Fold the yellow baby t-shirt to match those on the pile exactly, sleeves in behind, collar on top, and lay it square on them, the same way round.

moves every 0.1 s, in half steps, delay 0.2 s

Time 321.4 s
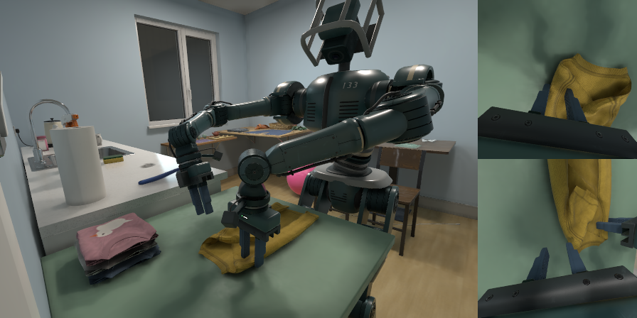C513 R474571395523594476565466432034e477508481 L503585363495600504430494572030e578510364

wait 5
L500506500499500499496
hold
L500506500499500499497
L501506499501500499490
L501506499501498499497
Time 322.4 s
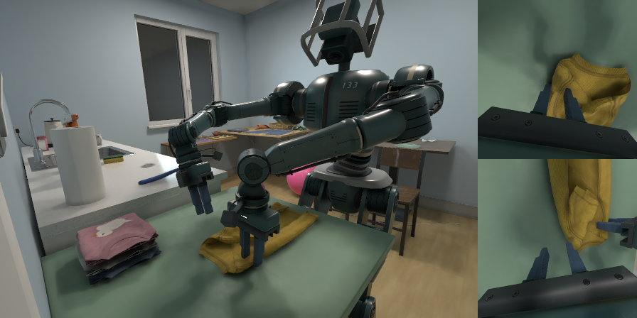C513 R473571395523594476565466432034e477508481 L503585363496600503430495572024e578510364

L501506499499498499505
L500506500499500499500
hold
L500506500500500500497
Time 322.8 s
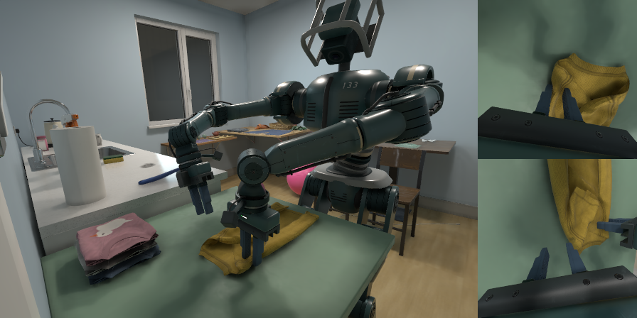C513 R474571395523594476565466432034e477508481 L503585363496600503430495571022e578510364

L500506503
hold
L500506500500500497497
L500506500500500497491
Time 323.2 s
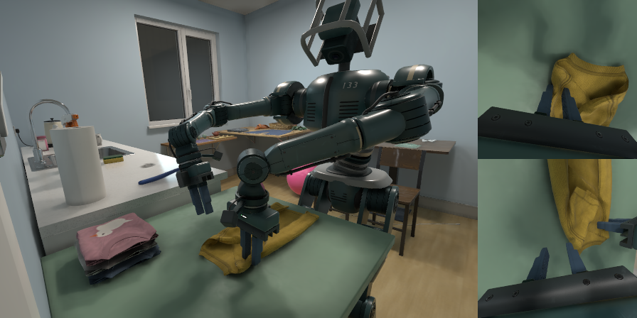C513 R473571395523594476565466432034e477508481 L503585364496600503430494571019e578510364

hold
L501506499500500500508
hold
hold
